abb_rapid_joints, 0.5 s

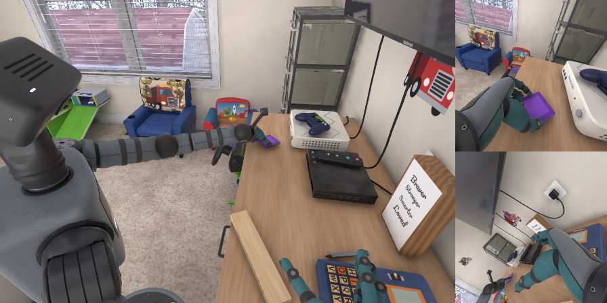R joints -11 39 63 115 -75 64 -130, 373 -372 204, 54 84 0, 84 -54 7, 96, tips 15 -12 123, 21 106 124, 4 106 125, -13 107 122, -28 104 102. L joints 73 1 -50 33 -1 -63 123, 741 140 26, 70 -20 -69, -29 -96 -1, 38, tips 15 -11 125, 15 -83 126, 6 -45 63, -10 -42 56, -22 -41 51. Torso joints 572. Camera 153 -441 548, 45 67 -58, 82 -57 -2
T_ROB_R: MoveAbsJ [-11.1,39.1,62.9,114.6,-75.0,64.4,-130.3], vmax, fine, tool0;
T_ROB_R: g_MoveTo 96.0;
T_ROB_R: Set_thumb [14.9,-12.0,123.1];
T_ROB_R: Set_index [21.1,105.6,124.2];
T_ROB_R: Set_middle [3.9,106.3,125.3];
T_ROB_R: Set_ring [-12.6,106.7,121.6];
T_ROB_R: Set_little [-28.2,104.3,102.2];
T_ROB_L: MoveAbsJ [73.4,1.2,-50.0,33.4,-1.1,-63.4,123.0], vmax, fine, tool0;
T_ROB_L: g_MoveTo 38.0;
T_ROB_L: Set_thumb [15.2,-10.8,124.6];
T_ROB_L: Set_index [15.4,-82.7,125.7];
T_ROB_L: Set_middle [6.1,-44.7,62.9];
T_ROB_L: Set_ring [-9.9,-42.3,56.1];
T_ROB_L: Set_little [-21.6,-41.4,51.1];
Set_torso [572.5];

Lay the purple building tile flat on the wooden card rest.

T_ROB_L: MoveAbsJ [73.4,2.3,-49.4,38.4,-0.8,-67.4,121.9], vmax, fine, tool0;
T_ROB_L: g_MoveTo 22.8;
T_ROB_L: Set_thumb [15.6,-21.5,123.7];
T_ROB_L: Set_index [16.0,-72.1,124.8];
T_ROB_L: Set_middle [6.1,-44.8,62.9];
T_ROB_L: Set_ring [-10.4,-41.9,56.5];
T_ROB_L: Set_little [-21.1,-41.2,51.6];
